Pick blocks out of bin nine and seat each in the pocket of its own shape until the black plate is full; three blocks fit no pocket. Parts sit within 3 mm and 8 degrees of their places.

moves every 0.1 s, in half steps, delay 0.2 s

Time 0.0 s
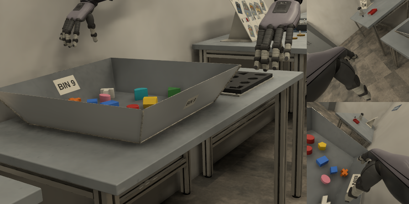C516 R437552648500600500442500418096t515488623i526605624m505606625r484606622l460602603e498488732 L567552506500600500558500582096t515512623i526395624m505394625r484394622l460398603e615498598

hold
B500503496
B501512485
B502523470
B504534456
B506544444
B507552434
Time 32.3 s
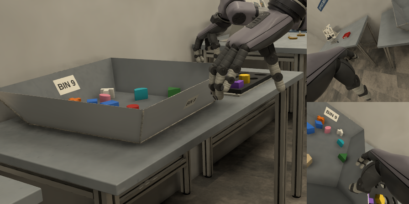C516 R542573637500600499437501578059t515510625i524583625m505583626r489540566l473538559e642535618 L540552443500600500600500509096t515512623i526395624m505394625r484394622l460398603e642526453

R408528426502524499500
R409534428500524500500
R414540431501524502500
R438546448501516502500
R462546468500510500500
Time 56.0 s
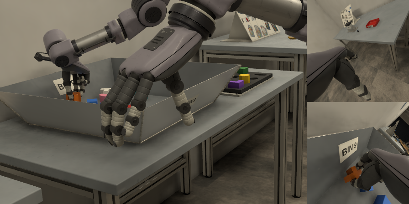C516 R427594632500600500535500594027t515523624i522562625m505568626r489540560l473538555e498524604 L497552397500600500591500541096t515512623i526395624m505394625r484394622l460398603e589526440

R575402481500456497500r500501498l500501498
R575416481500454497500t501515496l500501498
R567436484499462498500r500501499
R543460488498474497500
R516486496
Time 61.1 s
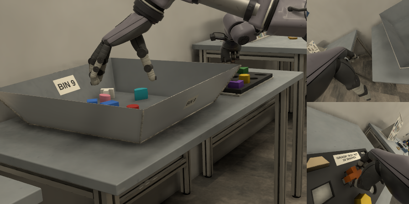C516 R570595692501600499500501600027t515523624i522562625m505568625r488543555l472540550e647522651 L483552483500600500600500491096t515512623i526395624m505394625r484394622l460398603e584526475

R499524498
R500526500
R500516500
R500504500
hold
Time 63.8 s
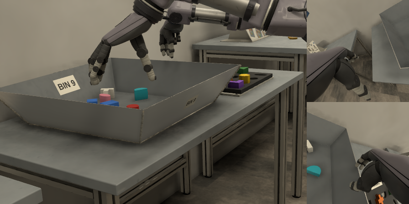C516 R508570667501600500470501595049t515515625i523578625m505579625r489540566l473538559e596535624 L483552483500600500600500491096t515512623i526395624m505394625r484394622l460398603e585526475

R399562459500484503500
R437574474500490503500
R471572487
R492550496
hold
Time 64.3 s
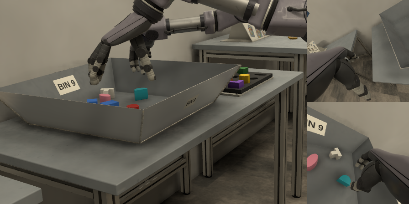C516 R483584656501600500458500591049t515515625i523578625m505579625r489540566l473538559e574529618 L482552483500600500600500491096t515512623i526395624m505394625r484394622l460398603e585526475

hold
hold
R503502500500500500500
hold
hold
R503502500
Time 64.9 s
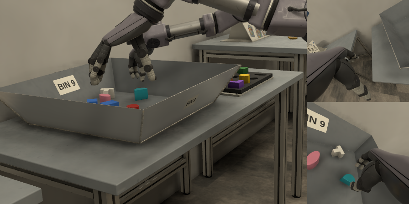C516 R483588656500600500458500591049t515515625i523578625m505579625r489540566l473538559e573529618 L483552483500600500600500491096t515512623i526395624m505394625r484394622l460398603e584526475

hold
hold
hold
R500526500t500504500i500497500m500496500
R499552498500498500500t500505500i500495500m500495500
R499560498t500505500m500495500
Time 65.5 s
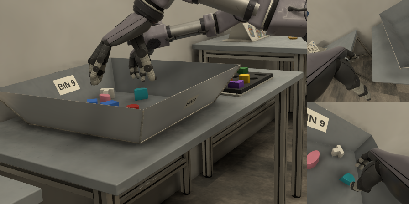C516 R483590656500600500458500591047t515516625i523578625m505578625r489540566l473538559e573529619 L483552483500600500600500491096t515512623i526395624m505394625r484394622l460398603e585526475

R499548498t500505500i500495500m500495500
R500528500500500500500t500505500i500495500m500495500
Rt500505500i500495500m500495500
Rt500505500i500495500m500495500
R500500500t500505500i500495500m500495500
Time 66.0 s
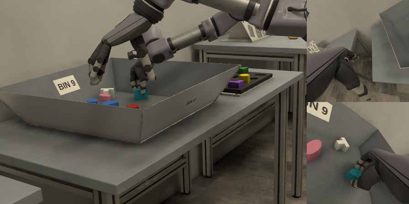C516 R483601656500600500457500590032t515523625i523570625m505570625r489540566l473538559e570527620 L483552483500600500600500491096t515512623i526395624m505394625r484394622l460398603e584526475

Rt500505500i500495500m500495500
Rt500505500i500495500m500495500
Rt500502500i500499500m500499500
Rt501508498i500498499m500497498r500500499l500500499
Rt501513496i500495498m500495497r500500497l500500497
Rt502515495i499493498m500493497
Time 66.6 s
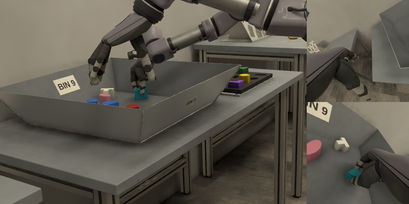C516 R483601656500600500457500590022t515527625i522565626m505564626r489540566l473538559e570527620 L483552483500600500600500491096t515512623i526395624m505394625r484394622l460398603e584526475

Rr500500497l500500498
Rt501514496i499492498m500492497r500500497l500500498
R498498501l500500498
R496498501r500500497l500500498
hold
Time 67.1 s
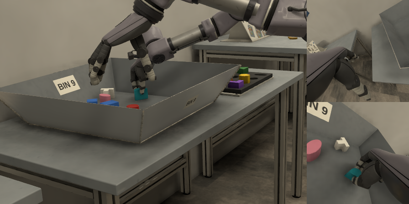C516 R483601656500600500457500590020t515529624i522565625m505564625r489540561l473538555e570527620 L483552483500600500600500491096t515512623i526395624m505394625r484394622l460398603e584526475

Rr500501497l500501498
hold
hold
R501464502r500501499l500501498
R504424502500496500500
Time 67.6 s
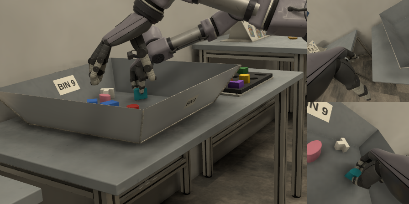C516 R482601656500600500457500590020t515529624i522565625m505564625r488541557l473539553e570527620 L483552483500600500600500491096t515512623i526395624m505394625r484394622l460398603e584526475

R515396507500484500500
R529392513502470499500r500501499l500501500
R546404523500454497500
R558424530499440498500
R564444535500432500500
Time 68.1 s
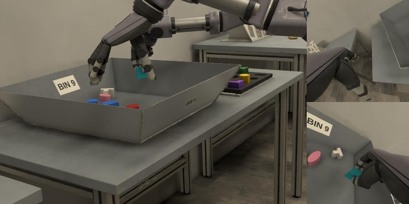C516 R486578658500600500444500583020t515529624i522565625m505564625r488542556l472540551e579531619 L483552483500600500600500491096t515512623i526395624m505394625r484394622l460398603e584526474

R566458534500432500500
R562470532499432498500
R562478532499432498500
R563484533500432500500
R563488533498434501500
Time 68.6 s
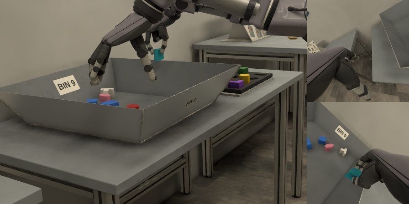C516 R503566666500600501406500535020t515529624i522565625m505564625r488543556l472540551e601535638 L483552482500600500600500491096t515512623i526395624m505394625r484394622l460398603e584526474

R562492532497432500500
R563494533499432498500
R563496533497434500500
R564498531497434500500
R563502533497434500500
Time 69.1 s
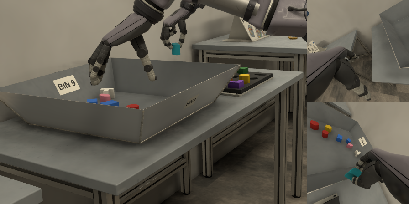C516 R520563675500600502404500473020t515529624i522565625m505564625r488543556l472540551e623516677 L483552483500600500600500491096t515512623i526395624m505394625r484394622l460398603e584526474

R564504535499432498500
R563504536499432498500
R560504536499434498500
R562504534497434500500
R563506533496434498500
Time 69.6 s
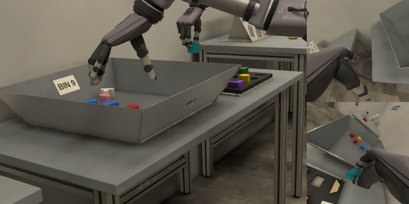C516 R537564683500600501437501422020t515529624i522565625m505564625r488543556l472540551e623481703 L483552483500600500600500491096t515512623i526395624m505394625r484394622l460398603e584526475

R563508533499434498500
R563510533500434497500
R563514533500432497500
R562518534500432497500
R563522533500434497500
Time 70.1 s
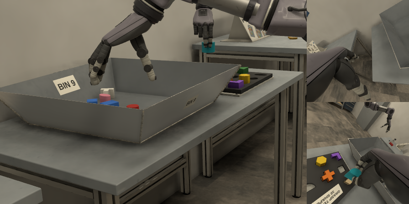C516 R553566692500600501494501400020t515529624i522565625m505564625r488543556l472540551e620477705 L483552483500600500600500491096t515512623i526395624m505394625r484394622l460398603e584526475

R564526535500432497500
R564532535500432497500
R564542535502434499500
R563562533502436499500
R558580530502440499500
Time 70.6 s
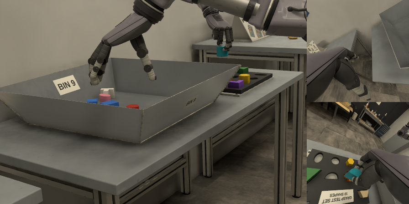C516 R572575702499600500558500418020t515529624i522565625m505564625r488543556l472540551e623490699 L483552483500600500600500491096t515512623i526395624m505394625r484394622l460398603e584526475

R537582518502460499500
R517570507503482498500
R506544505503492498500
R501516502
R501502502
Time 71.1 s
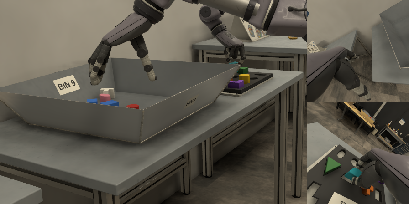C516 R580593706500600500580500440020t515529624i522565625m505564625r488543556l472540551e621509685 L483552482500600500600500491096t515512623i526395624m505394625r484394622l460398603e585526475

hold
R501502502
R501508502502502499500
R500514500
R500518500500500497500
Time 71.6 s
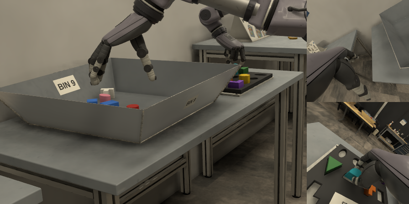C516 R580593706500600501580500440020t515529624i522565625m505564625r488543556l472540551e621510684 L483552483500600500600500491096t515512623i526395624m505394625r484394622l460398603e584526475

R499522498
R500522500
R500522500
hold
R500504500
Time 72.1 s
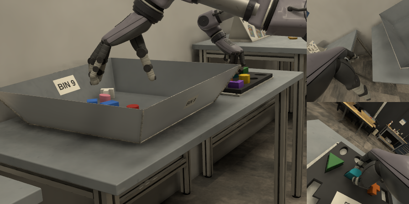C516 R580598706502600501580499440020t514529624i522564625m505564625r488543556l472540551e618514681 L482552483500600500600500491096t515512623i526395624m505394625r484394622l460398603e585526475

hold
hold
R500502500t502507499i500496499m500496499
Rt501500500i500499500m500499500
Rt500499500i500501500m500501500
Ri500501500m500501500
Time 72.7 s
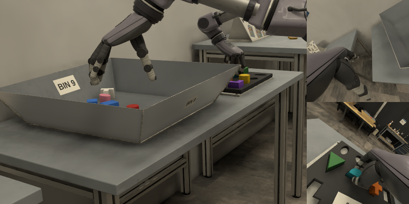C516 R580600706502600501580499440020t514529624i522565625m505564625r488543556l472540551e617515679 L483552483500600500600500491096t515512623i526395624m505394625r484394622l460398603e584526475

Ri500501500m500501500
R500496500t500499500i500501500m500502500
R498466501t500495500i500505500m500506500
R492432496500504500500t500492500i501508500m500508500r500498505l500498504
R467418472500516500500t501490500i501510500m500510500r500499505l501497505
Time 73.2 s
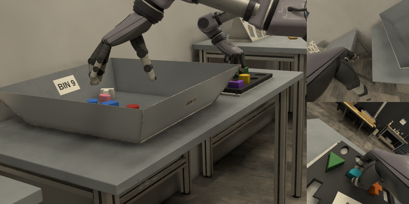C516 R580597706502600501580500440027t514526625i522568626m505568625r488543556l472540551e618514681 L483552482500600500600500491096t515512623i526395624m505394625r484394622l460398603e585526475

R439422446498528501500t501490500i501510500m500510500r500500506l501498506
R416436427498536501500t500489500i501511500m500510500r500499505l500499504
R407448422497542500500m500508500r500499505l500500503
R406458420497542500500t500495500r500499503
R404462418498542501500
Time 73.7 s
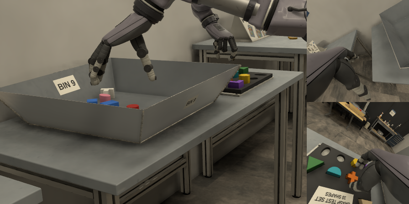C516 R566580694501600502565501424056t515512625i524583626m505582626r489541564l473537558e620506688 L483552483500600500600500491096t515512623i526395624m505394625r484394622l460398603e585526475

R403466417498544501500
R402468418498544501500
R403470420498542501500
R406472420498542501500
R422478433500536503500
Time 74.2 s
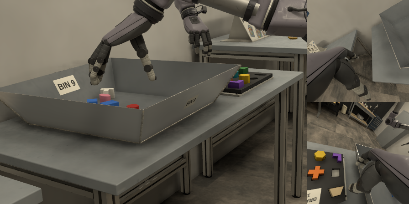C516 R541570673502600501531500405062t515509625i524585626m505585626r489540566l473538559e609514681 L483552483500600500600500491096t515512623i526395624m505394625r484394622l460398603e584526475

R442484450500526503500
R469490473498514501500
R489498491500504500500
R500500500
hold
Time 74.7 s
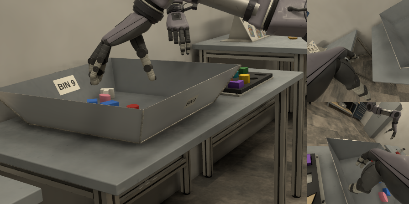C516 R525566659501600500508500400062t515509625i524585626m505585626r489540566l473538559e598522670 L483552483500600500600500491096t515512623i526395624m505394625r484394622l460398603e584526475

B500501500
B495509500
B487521500
B480532501
B477536501
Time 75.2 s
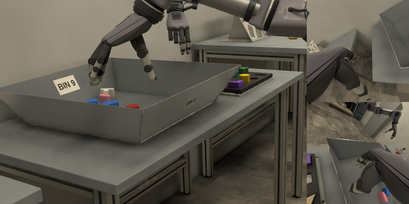C516 R527565656501600500508500400062t515509625i524585626m505585626r489540566l473538559e600522666 L484552480500600500600500491096t515512623i526395624m505394625r484394622l460398603e586526471

B480531500
B488519500
hold
hold
hold
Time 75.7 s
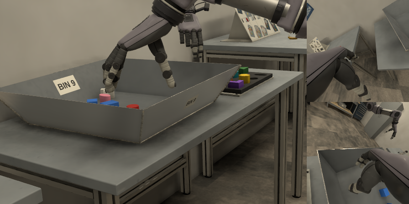C516 R534566641501600500508500400062t515509625i524585626m505585626r489540566l473538559e607522652 L492552464500600500600500491096t515512623i526395624m505394625r484394622l460398603e594526457

hold
hold
hold
hold
R472508475500512500500
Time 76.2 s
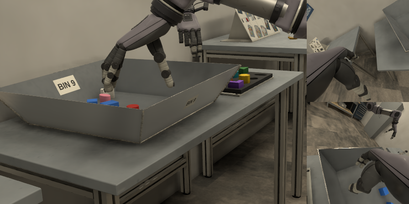C516 R534566642501600500508500400062t515509625i524585626m505585626r489540566l473538559e607522653 L491552465500600500600500491096t515512623i526395624m505394625r484394622l460398603e593526457

R441518449500526500500
R415524426500536500500
R404528418501542502500
R399530415501546502500
R399530415501546502500
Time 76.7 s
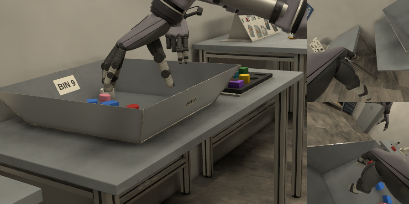C516 R521570631501600500488500401062t515509625i524585626m505585626r489540566l473538559e599527641 L491552465500600500600500491096t515512623i526395624m505394625r484394622l460398603e593526457

R398532413501546502500
R399534415501544502500
R401538416502544503500
R404540418502542503500
R422542433502534503500
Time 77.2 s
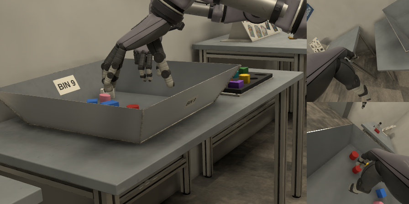C516 R494579608502600499449500414062t515509625i524585626m505585626r489540566l473538559e582529614 L491552465500600500600500491096t515512623i526395624m505394625r484394622l460398603e593526457

R447538454502524503500
R474524477502514503500
R491510491
hold
hold
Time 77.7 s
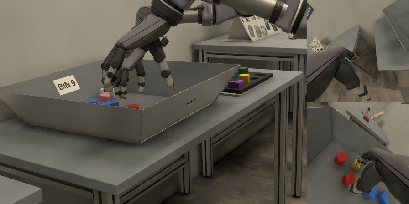C516 R479588595500600500430500428062t515509625i524585626m505585626r489540566l473538559e571523600 L491552465500600500600500491096t515512623i526395624m505394625r484394622l460398603e593526457

hold
hold
R501500502
hold
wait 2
R500528503499500498500t500504500i500497500m500496500
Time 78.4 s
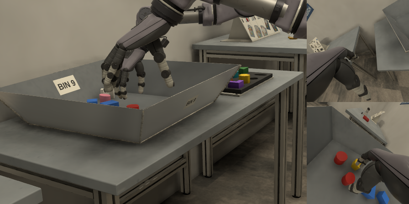C516 R479588595500600500430500428062t515509625i524585626m505585626r489540566l473538559e571523600 L491552465500600500600500491096t515512623i526395624m505394625r484394622l460398603e593526457

R500554503t500505500i500496500m500495500
R501558502i500496500m500495500
R500548500t500504500i500495500m500495500
R500530500t500504500i500495500m500495500
Rt500504500i500495500m500494500
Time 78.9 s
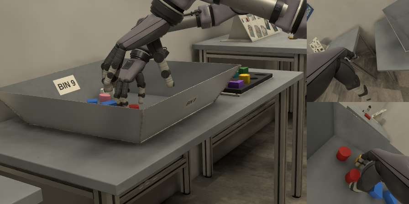C516 R479598596501600500430500428053t515513625i524581626m505580626r489540566l473538559e568521602 L491552465500600500600500491096t515512623i526395624m505394625r484394622l460398603e593526457

Rt500504500i499494500m500494500
Rt500504500i499494500m500494500
Rt500504500i499494500m500494500
Rt500505500i499494500m500494500
Rt500500499i500496500m500499500
